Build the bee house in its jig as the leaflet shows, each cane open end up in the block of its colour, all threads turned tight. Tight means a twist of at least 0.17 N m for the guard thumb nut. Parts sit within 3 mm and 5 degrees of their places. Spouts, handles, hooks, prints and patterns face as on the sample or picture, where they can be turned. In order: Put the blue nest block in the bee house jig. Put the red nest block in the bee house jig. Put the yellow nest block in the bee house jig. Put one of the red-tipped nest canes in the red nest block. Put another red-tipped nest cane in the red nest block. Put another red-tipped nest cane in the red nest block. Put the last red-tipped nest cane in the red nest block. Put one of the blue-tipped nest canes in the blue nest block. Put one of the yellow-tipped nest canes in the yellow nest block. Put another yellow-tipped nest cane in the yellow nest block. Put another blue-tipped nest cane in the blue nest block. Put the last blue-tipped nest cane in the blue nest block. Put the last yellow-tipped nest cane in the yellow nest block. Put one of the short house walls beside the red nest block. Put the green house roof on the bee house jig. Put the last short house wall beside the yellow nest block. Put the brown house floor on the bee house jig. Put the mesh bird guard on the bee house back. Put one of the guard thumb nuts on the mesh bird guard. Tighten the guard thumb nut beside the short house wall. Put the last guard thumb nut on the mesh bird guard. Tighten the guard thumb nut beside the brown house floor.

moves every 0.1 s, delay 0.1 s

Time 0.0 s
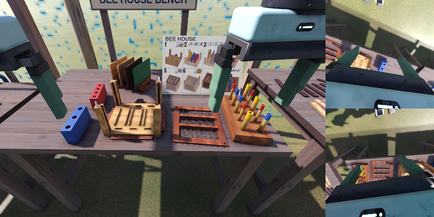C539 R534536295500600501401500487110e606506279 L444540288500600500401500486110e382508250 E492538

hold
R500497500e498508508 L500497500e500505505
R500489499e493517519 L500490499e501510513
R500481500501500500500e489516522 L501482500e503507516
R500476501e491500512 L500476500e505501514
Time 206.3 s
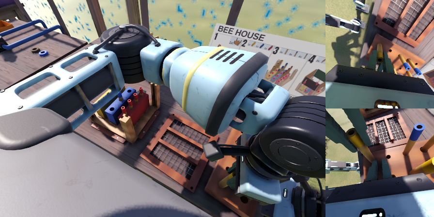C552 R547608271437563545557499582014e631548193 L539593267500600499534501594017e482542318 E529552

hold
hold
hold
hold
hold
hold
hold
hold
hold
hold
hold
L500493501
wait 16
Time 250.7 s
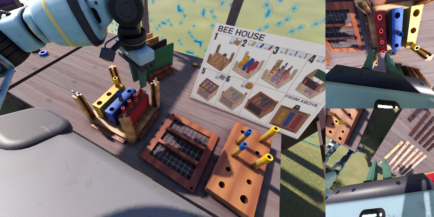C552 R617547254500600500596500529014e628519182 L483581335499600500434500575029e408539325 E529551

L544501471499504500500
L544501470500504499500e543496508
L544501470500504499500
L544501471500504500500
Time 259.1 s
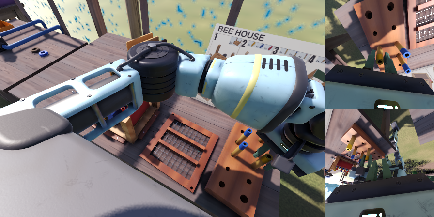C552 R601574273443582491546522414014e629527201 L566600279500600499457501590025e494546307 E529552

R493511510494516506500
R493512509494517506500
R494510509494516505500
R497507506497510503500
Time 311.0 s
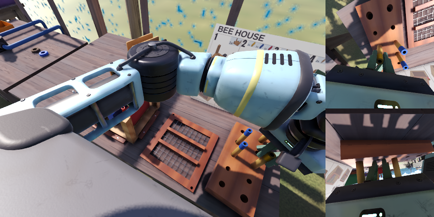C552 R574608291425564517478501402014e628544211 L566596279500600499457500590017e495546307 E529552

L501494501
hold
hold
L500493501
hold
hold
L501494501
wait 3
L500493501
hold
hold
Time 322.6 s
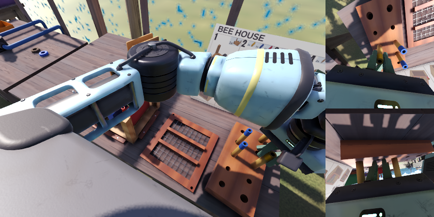C552 R574608291425564517478501402014e628544211 L566596279500600499457500590017e495545307 E529552

L501494501
hold
hold
L500493501
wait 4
L501494501
hold
hold
hold
L500493501
hold
hold
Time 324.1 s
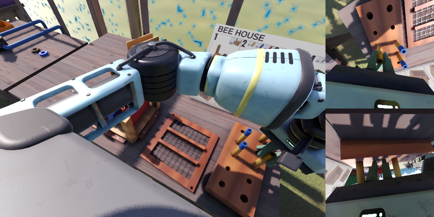C552 R574608291425564517478501402014e628544211 L566595279500600499457500590017e495545307 E529552

hold
hold
L501494501
hold
hold
L500493501
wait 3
L501494501
hold
hold
L500493501
hold
hold
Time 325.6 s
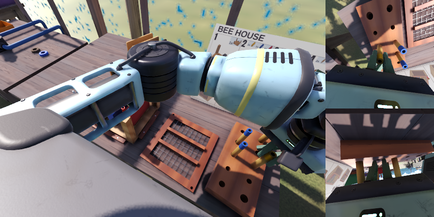C552 R574608291425564517478501402014e628544211 L566595279500600499457500590017e495545307 E529552

hold
L501494501
hold
hold
hold
L500493501
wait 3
L501494501
hold
hold
L500493501
hold
hold
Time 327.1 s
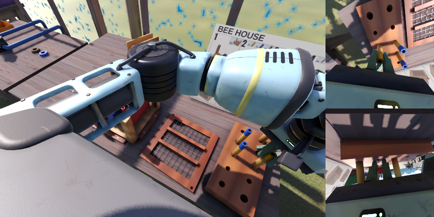C552 R574608291425564517478501402014e628544211 L566595279500600499457500590017e495545307 E529552

L501494501
hold
hold
L500493501
hold
hold
L501494501
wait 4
L500493501
hold
hold
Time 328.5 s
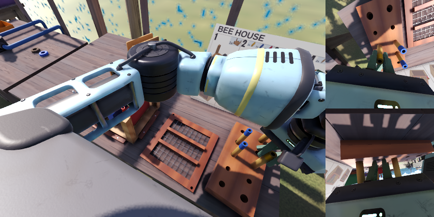C552 R574608291425564517478501402014e628544211 L566595279500600499457500590017e495545307 E529552

hold
hold
L501494501
hold
hold
hold
L500493501
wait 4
L501494501
hold
hold
L500493501
hold
hold
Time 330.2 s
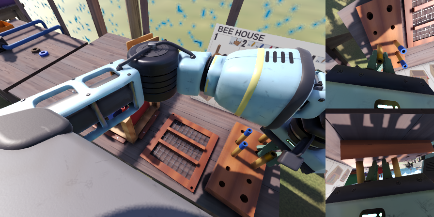C552 R574608291425564517478501402014e628544211 L566595279500600499457500590017e495545307 E529552

hold
hold
hold
L501494501
hold
hold
L500493501
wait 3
L501494501
hold
hold
L500493501
hold
hold
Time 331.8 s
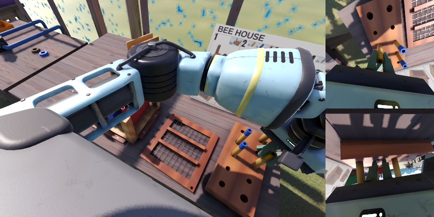C552 R574608291425564517478501402014e628544211 L566595279500600499457500590017e495545307 E529552

hold
hold
L501494501
hold
hold
L500493501
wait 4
L501494501
hold
hold
hold
L500493501
hold
hold
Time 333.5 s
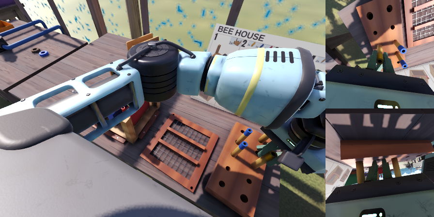C552 R574608291425564517478501402014e628544211 L566595279500600499457500590017e495545307 E529552

hold
L501494501
hold
hold
L500493501
hold
hold
L501494501
hold
hold
L500493501
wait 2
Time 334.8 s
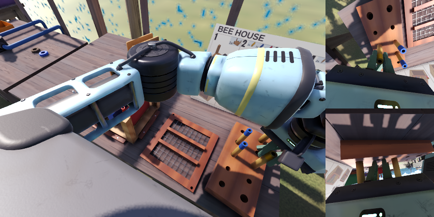C552 R574608291425564517478501402014e628544211 L566595279500600499457500590017e495545307 E529552

hold
L501494501
hold
hold
hold
L500493501
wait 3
L501494501
hold
hold
L500493501
hold
hold
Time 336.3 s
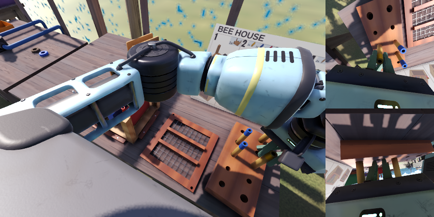C552 R574608291425564517478501402014e628544211 L566595279500600499457500590017e495545307 E529552

L501494501
hold
hold
L500493501
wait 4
L501494501
hold
hold
hold
L500493501
hold
hold
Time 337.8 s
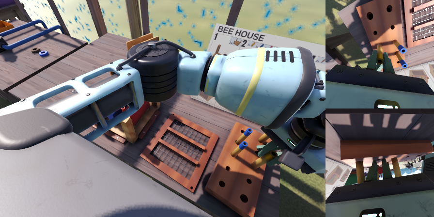C552 R574608291425564517478501402014e628544211 L566595279500600499457500590017e495545307 E529552

hold
L501494501
hold
hold
hold
L500493501
hold
hold
L501494501
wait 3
L500493501
hold
hold
